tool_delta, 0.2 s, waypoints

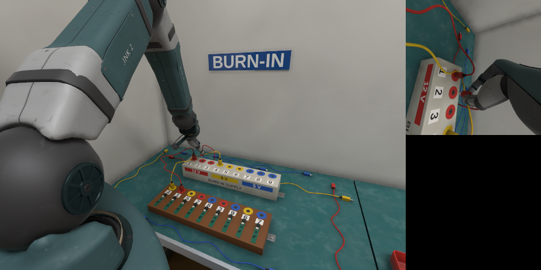R -30 395 755, 47 87 16, -39 4 92, 1, tips 17 35 125, 16 57 126, 7 45 62. Base. Camera 508, -2 39 92, 100 6 0

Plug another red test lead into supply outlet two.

R503501506494494501499t500511496i501489496m500500500 B500500500
